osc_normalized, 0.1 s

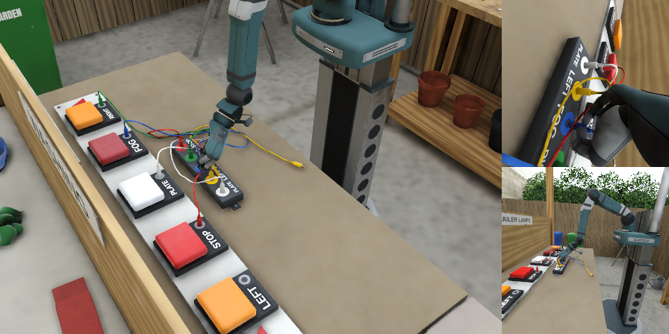R 605 68 55, 46 -45 -77, 60 79 -10, 2, tips 18 33 108, 19 55 109, 7 45 62. Base. Camera 1110 1033 1005, -43 -60 -67, -81 59 0

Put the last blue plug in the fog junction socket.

[-0.007, -0.003, -0.010, 0.000, 0.000, 0.000, 1.00, 0.000, 0.000, 0.000, 0.000, 0.000, 0.000, 0.000, 0.000, 0.000, 0.000, 0.000, 0.000]
